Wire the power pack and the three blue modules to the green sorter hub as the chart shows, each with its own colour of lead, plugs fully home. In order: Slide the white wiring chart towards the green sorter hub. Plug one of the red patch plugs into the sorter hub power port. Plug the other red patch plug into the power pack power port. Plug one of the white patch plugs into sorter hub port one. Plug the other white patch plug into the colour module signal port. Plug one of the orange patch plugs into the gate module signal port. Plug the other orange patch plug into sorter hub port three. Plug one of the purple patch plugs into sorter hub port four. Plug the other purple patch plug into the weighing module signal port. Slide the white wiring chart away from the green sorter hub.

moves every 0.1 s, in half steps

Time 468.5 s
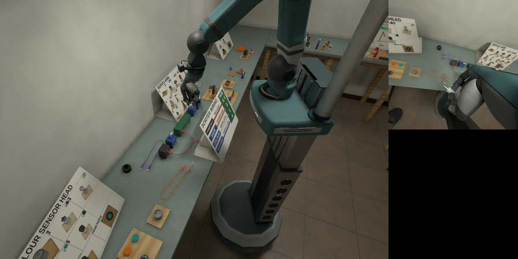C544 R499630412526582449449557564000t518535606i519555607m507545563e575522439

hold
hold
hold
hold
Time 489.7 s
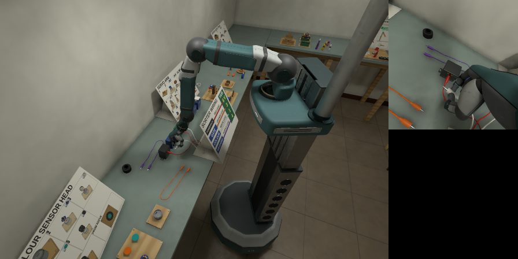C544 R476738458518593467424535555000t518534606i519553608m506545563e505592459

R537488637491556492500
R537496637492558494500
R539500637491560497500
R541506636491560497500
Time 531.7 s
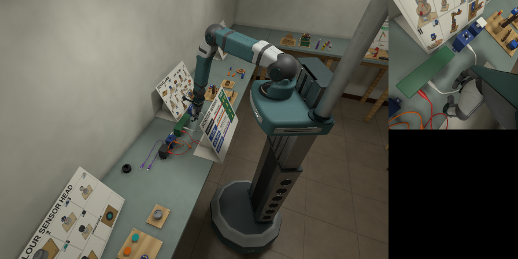C544 R498739509475581446527559576014t517526606i519567608m507544570e524595499

R491506448482540479500t500496500i499505500m499500505
R490514440482544472500i499500500
R492516437485544467500m500500503
R492516437489542466500t500501500i500498500
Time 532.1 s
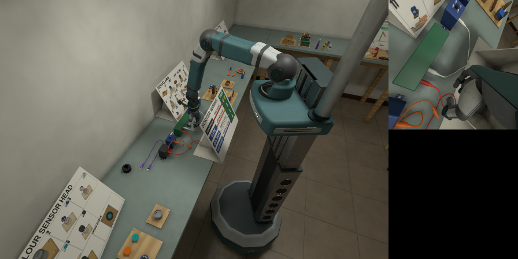C544 R496741496474579445561558555017t517525606i517569608m506544574e518598492

R490514438494542462500
R490514438497540461500t500501500
R490514438503538459500t500501500
R490514440508534460500
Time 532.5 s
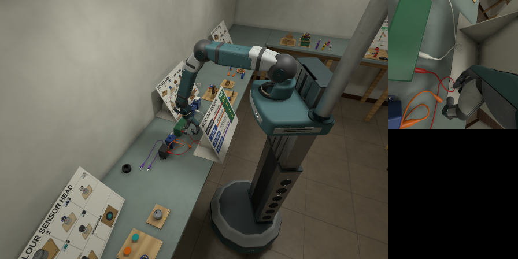C544 R494745482483586451588536532015t517526606i518568608m506544574e511605481

R489514442510530461500t500501500i500499500
R490510453510522467500
R494508468509516476500
R499504484506508485500
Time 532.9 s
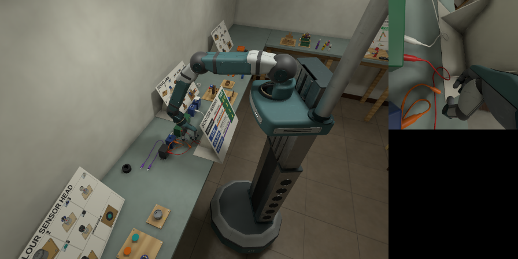C544 R493747473496592460597514520014t517527606i518567608m506544574e507615472

R501502496502504493500
hold
hold
R500500500
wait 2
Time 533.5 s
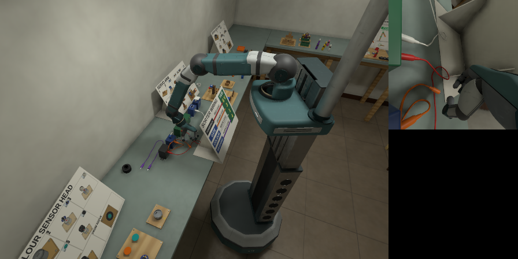C544 R493747473497592460597512519014t517527606i518567608m506544574e507616471

hold
R500524500
R502548499
R504560499
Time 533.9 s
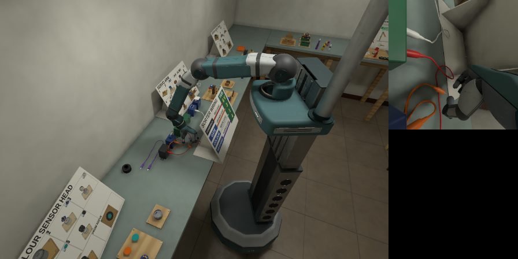C544 R493754473497592460597512519014t517527606i518567608m506544574e508622470

R503560501
R501550502
R500536500
R500518500
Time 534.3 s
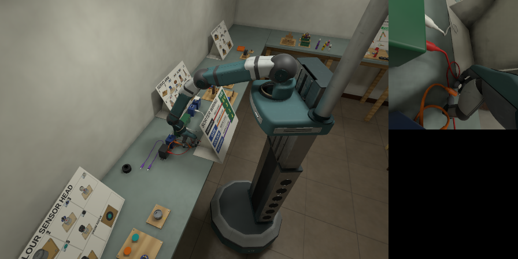C544 R493763473497592460597511519014t517527606i518567608m506544574e511634469

hold
hold
Rt500504500i500495500
hold
Rt500504500
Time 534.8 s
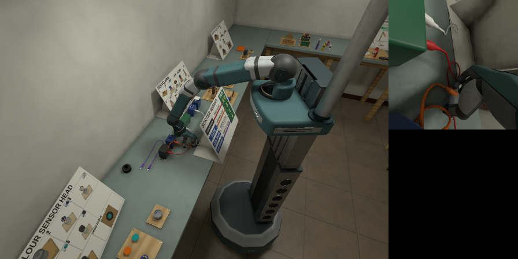C544 R493763473497592460597512519009t517529606i518564607m506544574e511634469

R500502500i500496501
Rt500502500i500496501
Rt500498500i500496501
Rt500497500i500495500
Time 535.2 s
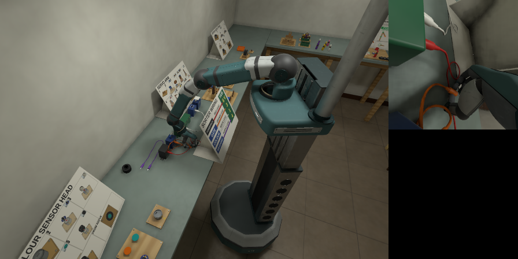C544 R493763473497592460597512519005t517531606i518560608m506544574e511634469

Ri500495500
Ri500495500
Ri500495500
hold
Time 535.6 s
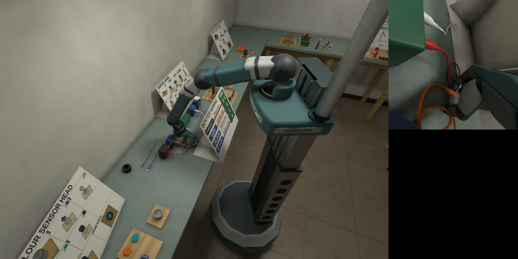C544 R493763473497592460597512519005t517529606i519554608m506544574e511634469

Rt501505498i501497498m500500499
Rt502514494i503489493m500500497
Rt503522489i504483487
Rt503522488i505480486m500500497
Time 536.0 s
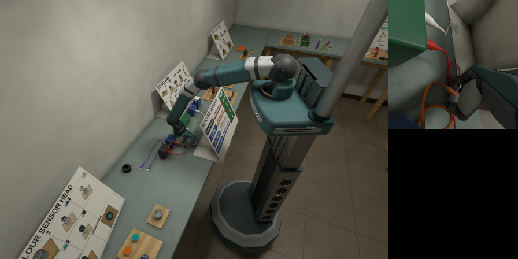C544 R493763473497592460597512519000t518534605i519553607m507544572e511634469

Rm500500497
Rt502519489i504481487m500500497
Rt503521487i505479484m500500497
Rm500500497
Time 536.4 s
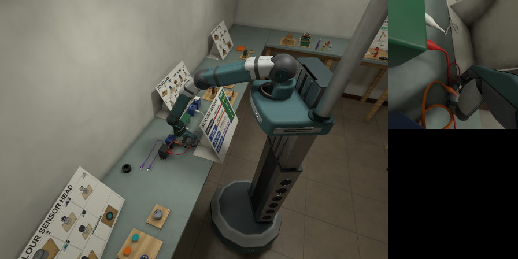C544 R493763473497592460597512519000t518535606i519554608m507544568e511634469

R500490500i505478484m500500497
R497470499t503522486m500500497
R495448497500498500500t503520487i505479484m500500497
R495434497t502517490i504481487m500500497
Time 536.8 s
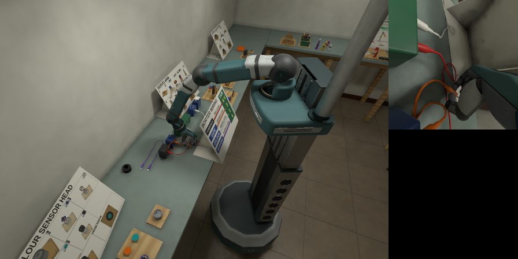C544 R493757473497592460597512520000t518535606i519554609m507544565e509627470

R497434497500498500500t502515492i504483489m500501498
R497446497t502517490i504481487
R497464497t502519488i505479485
R499484498t502516491i504482488
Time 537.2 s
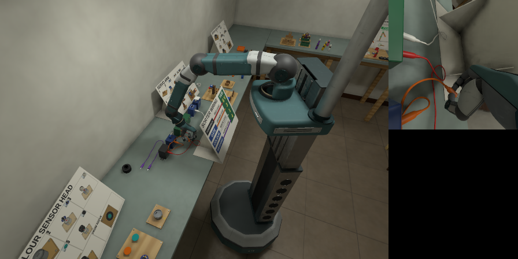C544 R492746472497592461597512521000t518535606i519554609m507545562e507615470

R500496500t501512494i503486491m500501499
Rt501510495i503487492
hold
Rt501511494m500499501
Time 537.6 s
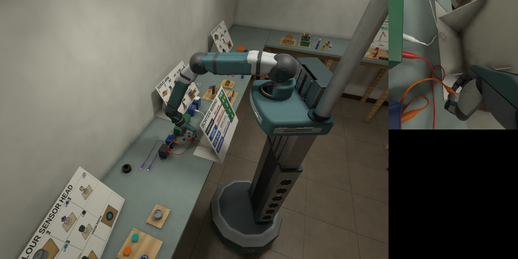C544 R492745472497592460597512521001t518534607i519554609m507546562e507614470

hold
hold
R499504477501496497500
R497508453503492497500
R496512423507488496500
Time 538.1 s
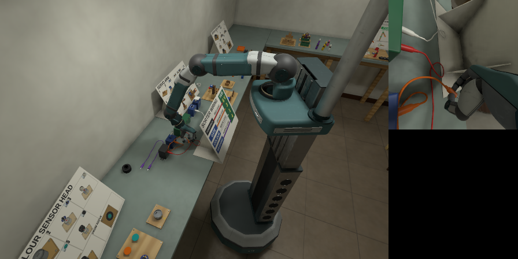C544 R492746468499592461597511524001t518534607i519554609m507545563e505615466

R494514405509484497500
R493516397509482497500
R495518396509482497500t501512493i503486491
R495518398509482497500t502515491i504484489
